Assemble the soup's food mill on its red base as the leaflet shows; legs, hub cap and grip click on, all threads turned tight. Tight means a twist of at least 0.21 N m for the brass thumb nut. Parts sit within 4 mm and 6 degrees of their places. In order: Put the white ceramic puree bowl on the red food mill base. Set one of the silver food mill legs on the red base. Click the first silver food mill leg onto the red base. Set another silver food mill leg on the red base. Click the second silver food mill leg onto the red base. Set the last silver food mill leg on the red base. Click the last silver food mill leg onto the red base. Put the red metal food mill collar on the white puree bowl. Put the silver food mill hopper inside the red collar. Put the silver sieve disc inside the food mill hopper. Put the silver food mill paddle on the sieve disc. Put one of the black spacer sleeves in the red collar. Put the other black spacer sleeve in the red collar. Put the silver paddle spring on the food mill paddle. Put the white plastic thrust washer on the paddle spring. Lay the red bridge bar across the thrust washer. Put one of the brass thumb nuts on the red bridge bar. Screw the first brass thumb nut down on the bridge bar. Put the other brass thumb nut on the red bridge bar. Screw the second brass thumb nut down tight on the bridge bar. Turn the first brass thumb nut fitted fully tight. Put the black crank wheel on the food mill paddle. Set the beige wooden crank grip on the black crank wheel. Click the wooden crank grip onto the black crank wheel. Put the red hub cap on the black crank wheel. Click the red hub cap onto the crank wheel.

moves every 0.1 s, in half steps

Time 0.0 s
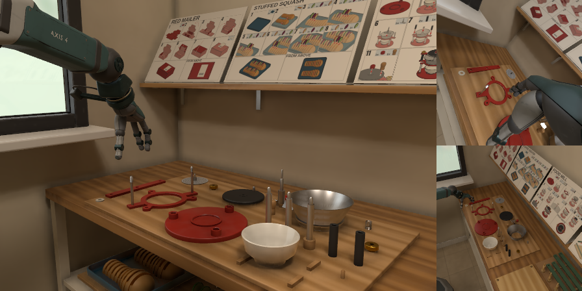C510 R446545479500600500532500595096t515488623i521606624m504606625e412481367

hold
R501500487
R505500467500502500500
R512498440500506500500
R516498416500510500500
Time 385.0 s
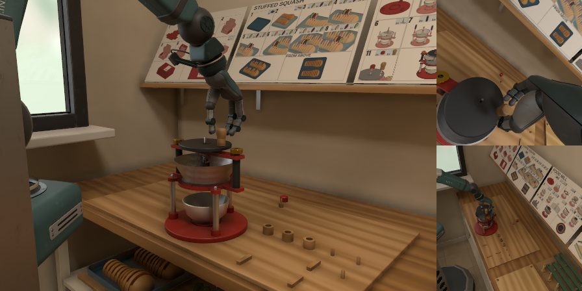C510 R502529464487599491577516561035t515521624i524572626m506572625e428434398

R500478500
R500474500
R498478499
R500486500
hold
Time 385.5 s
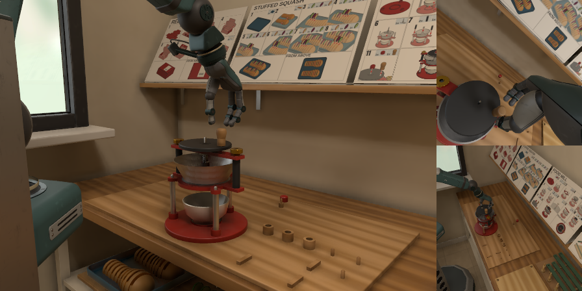C510 R502524464487599491577516561035t515521624i524572626m506572625e426433396

hold
Rt500505500i500494500m500496500
hold
Rt500505500i500494500m500496500
Rt500504500i500494500m500496500
Rt500504500i500494500m501496500
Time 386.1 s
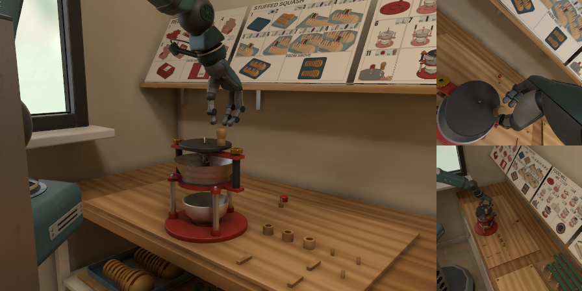C510 R502524464487599491577516561024t515527624i524564626m506567625e426433397

Rt500504500i500494500m501496500
Rt500504500i500494500m500496500
Rt500504500i500494500m500496500
Rt500504500i500493499m500496500
Rt499504500i500493499m500496500
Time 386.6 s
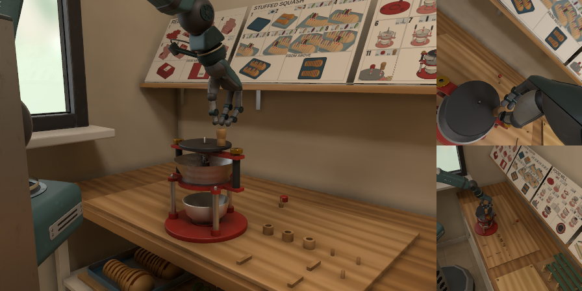C510 R502524464487599491577516561011t516532624i524556626m507561625e426433397

Rt499505500m500495500
Rt500505500m500495500
Rt500505500m500495500
Rt500505500m500495500
Rt500505500m500495500
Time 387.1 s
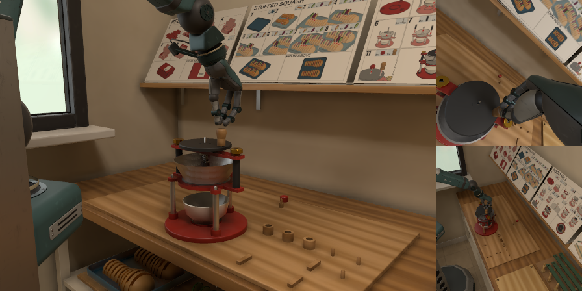C510 R502524464487599491577516561000t515540625i524550625m507553625e426433397

Rt500504498i499498499m500498499
Rt501510497i498495499m499496498
hold
Rt501503499i499498500m500499500
Rt501503499
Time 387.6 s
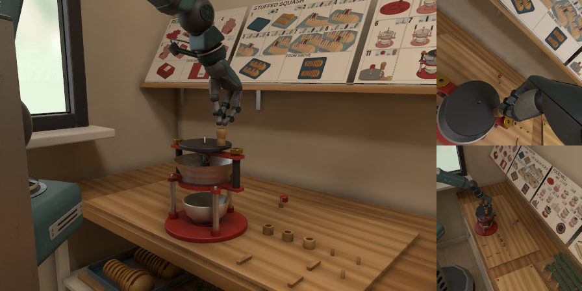C510 R502524464487599491577516561000t515543624i524550626m506551625e426433397

R500508500501500498500
R503516499
R503516499
R501514498
R501512498500502500500
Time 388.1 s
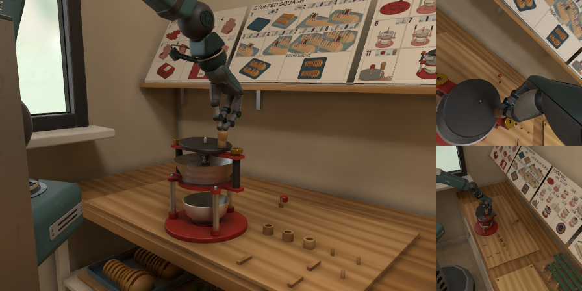C510 R502527464488599491577515561000t515542624i524550626m506551625e427433397

R502512496
R503514497t501509497i499496498m500498499
R503516497t502514495i498494497m499495498
Rt502516494i498493497m499495497
hold
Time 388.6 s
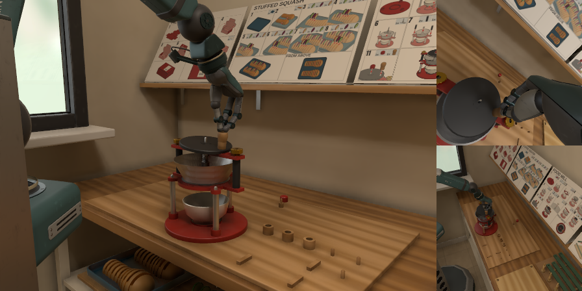C510 R503528464488599492578514561000t515542624i524550625m506549624e427434398

hold
R499500502
R496486505i498493497m500496498
R498472504t501506497i499500499m500502500
R500466504t500490500i501512500m501513501
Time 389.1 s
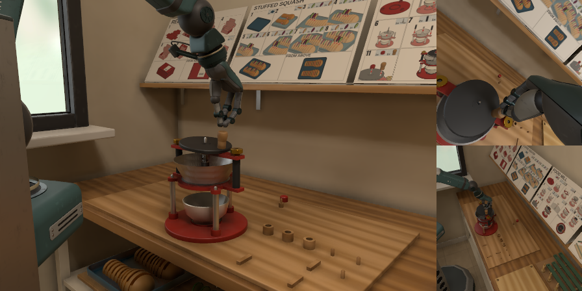C510 R502524464488599492578515561000t515544623i524551625m506552624e426433397

R512476518501498498500t500479501i501519501m500515501
R528492536501496498500t500479501i501515501m500516501
R547514554502496496500i500512500m500512501
R559534566504496495500
R563552572504498495500t500498500
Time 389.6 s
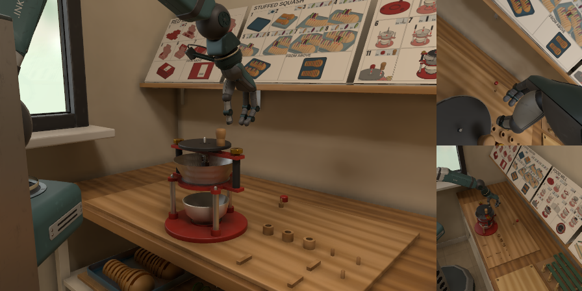C510 R514527477490599493576512564033t515523624i524571626m506571625e435436405

R563562572504498495500
R560572569505496493500
R557580565505496493500
R554584564504498495500
R552588561504498495500
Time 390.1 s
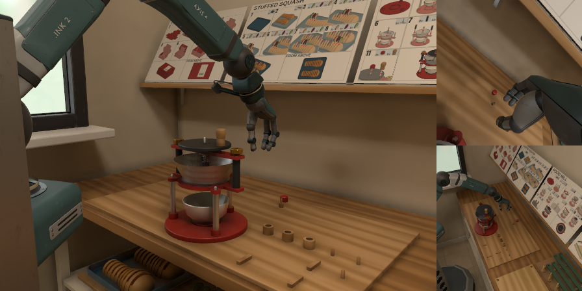C510 R530547495494600496575507566034t515522624i524571625m506572626e454450422

R551588558505498493500
R551588558505498493500
R551588560504498495500
R551586560504498495500
R547580554504498495500
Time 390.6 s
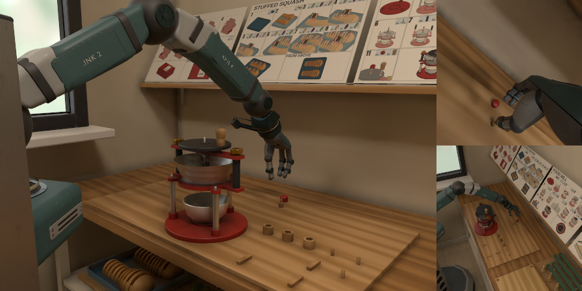C510 R542569510497600498574503567034t515522624i524571625m506572626e468472436

R541570547504498495500
R531554535504498495500
R520536524
R511516511
R503504503
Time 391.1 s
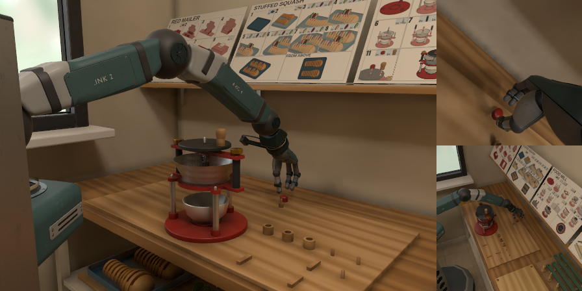C510 R550581518500600500573500568034t515522624i524571625m506572626e474489442

hold
hold
R498516499
R499530497
R499534497
R500526500
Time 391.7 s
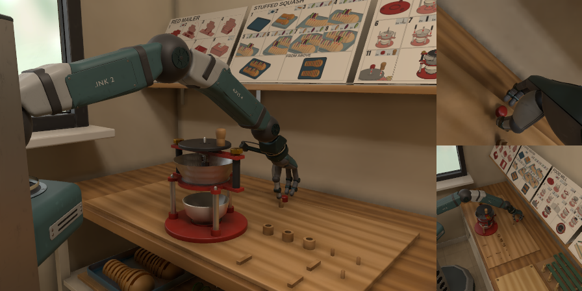C510 R550586518500600500573500568034t515522624i524571625m506572626e474491443

R500514500
R500504500
hold
Rt500505500i500495500m500495500
hold
Rt500505500i500494500m500494500
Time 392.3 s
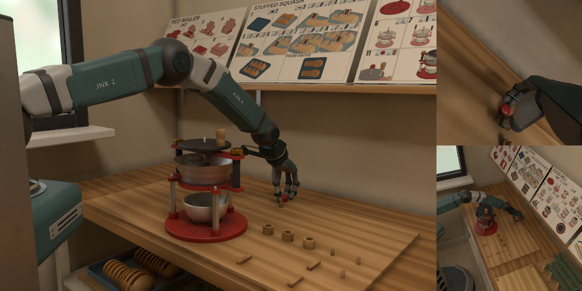C510 R550588518500600500573500568030t515524624i524569626m506569626e475492443

Rt500504500i499494500m500494500
Rt500504500i499494500m500494500
Rt500504500i500494500m500494500
Rt500499500i500499500m500494500
Rt500503499i500498499m500498499
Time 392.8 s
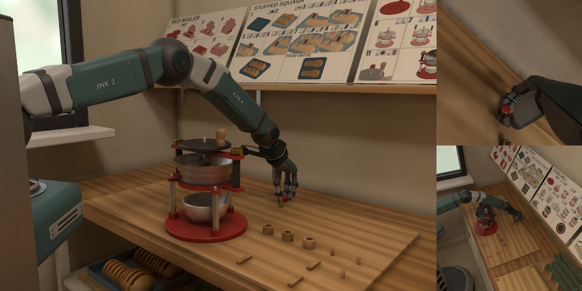C510 R550588518500600500573500568018t515528625i524562626m506561626e475492443

Rt501508498i499496499m500498498
Rt501511498i499496499m500498498
Rt501508498
Rt500508498i499495498m500496498
Rt500508498
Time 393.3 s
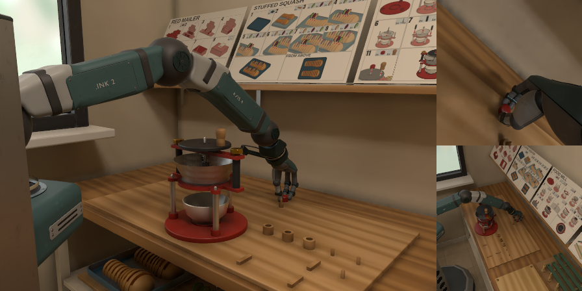C510 R550588518500600500573500568016t515530624i524561626m506561625e475492443

hold
Rt501509498
R500490500
R500476500t501510497
R495454496
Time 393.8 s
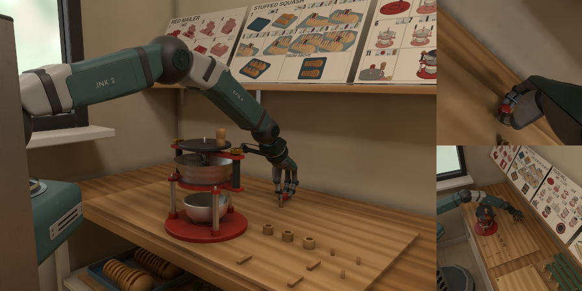C510 R550586518500600500573500568016t515530624i524561625m506561625e474491443

R485436489
R471420477i499494498m500495498
R455414464500498500500
R441412454t501511497
R435414449
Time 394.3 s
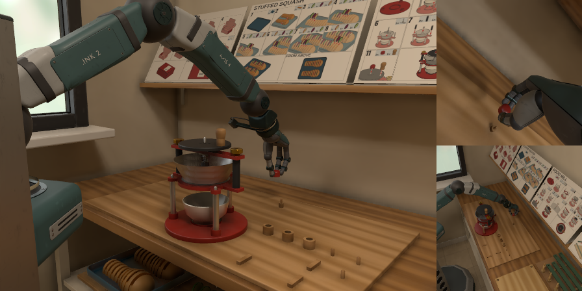C510 R542567512501600501573499569016t515530624i524561625m507561625e466468435

R431418447i499494498
R431418447497498501500
R431418447
R430418449499498502500
R428422448499498502500
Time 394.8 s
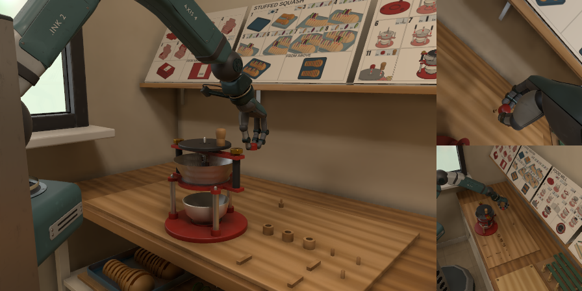C510 R522542496501600501572499570016t515530624i524561625m507561625e448446420

R426426445
R422434439497498501500
R418444437497496501500
R420462438
R426484443499498502500
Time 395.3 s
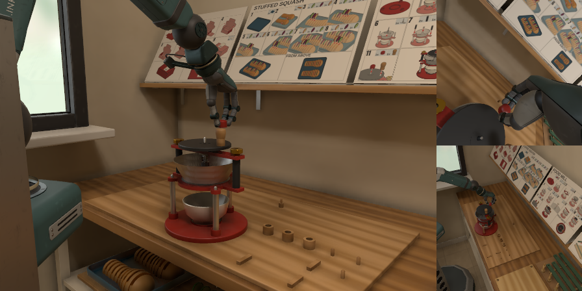C510 R503527481501600501570499571016t515530624i524561625m507561625e427434400

R442504458499498502500
R466520477
R485522489
R496512498
R498502499
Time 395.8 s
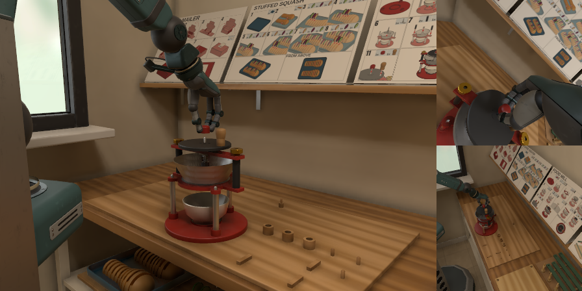C510 R492529473500600501570499572016t515530624i524561625m507561625e422433394

hold
R500500500
R502502501
R500504500502504501500
R500506500504504500500
